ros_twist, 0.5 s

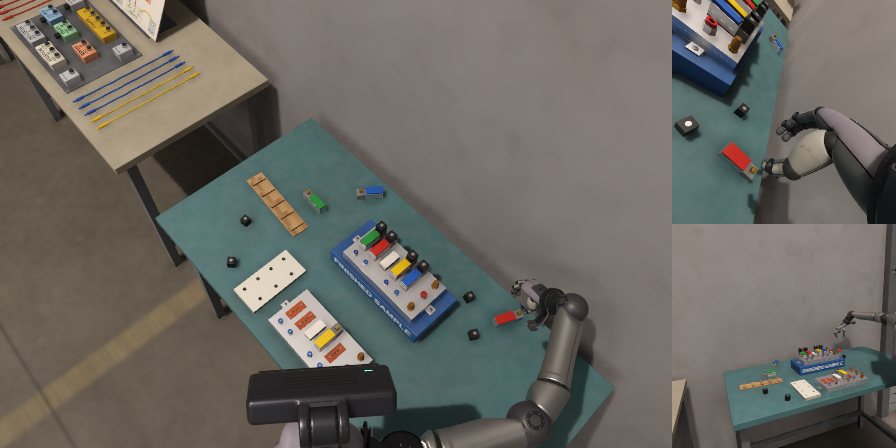R 530 -472 1008, 0 0 -100, 89 46 0, 36, tips 13 15 104, 20 63 105, 5 64 105, -8 34 55. Base. Camera -93 -13 2323, 51 4 -86, 15 -99 4

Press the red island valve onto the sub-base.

twist: {linear: {x: 0.012, y: -0.014, z: -0.126}, angular: {x: 0.00, y: -0.01, z: -0.01}}
gripper: {position: 0.036}
thumb: {thumb_x: 0.000, thumb_y: 0.000, thumb_z: 0.000}
index: {index_x: 0.000, index_y: 0.000, index_z: 0.000}
middle: {middle_x: 0.000, middle_y: 0.000, middle_z: 0.000}
ring: {ring_x: 0.000, ring_y: 0.000, ring_z: 0.000}
cmd_vel: {linear: {x: 0.000, y: 0.000}, angular: {z: 0.000}}
